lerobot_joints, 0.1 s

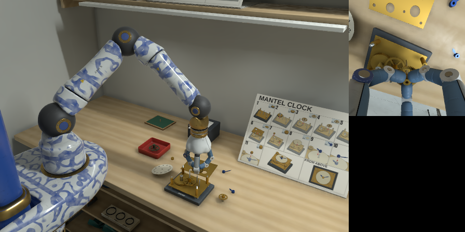R joints 15 46 -47 105 44 49 11, 353 -355 90, 0 -1 -100, -11 -99 1, 6, tips 0 -11 132, 9 5 132, -11 6 132. Torso joints 558. Base. Camera -446 -791 766, 74 50 -45, 56 -83 0
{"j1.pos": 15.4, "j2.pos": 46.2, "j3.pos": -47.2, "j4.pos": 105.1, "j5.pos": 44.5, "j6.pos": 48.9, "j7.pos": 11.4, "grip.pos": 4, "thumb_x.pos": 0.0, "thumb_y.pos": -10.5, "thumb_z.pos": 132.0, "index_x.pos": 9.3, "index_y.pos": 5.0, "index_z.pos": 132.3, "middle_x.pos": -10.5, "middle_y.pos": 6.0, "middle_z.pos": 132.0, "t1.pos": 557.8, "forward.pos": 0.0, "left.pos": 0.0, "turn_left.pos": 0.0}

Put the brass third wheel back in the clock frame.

{"j1.pos": 15.5, "j2.pos": 46.6, "j3.pos": -46.9, "j4.pos": 105.1, "j5.pos": 44.6, "j6.pos": 48.7, "j7.pos": 11.4, "grip.pos": 0, "thumb_x.pos": 0.0, "thumb_y.pos": 0.1, "thumb_z.pos": 124.5, "index_x.pos": -5.5, "index_y.pos": -2.9, "index_z.pos": 119.8, "middle_x.pos": 3.8, "middle_y.pos": -2.6, "middle_z.pos": 119.8, "t1.pos": 557.9, "forward.pos": 0.0, "left.pos": 0.0, "turn_left.pos": 0.0}
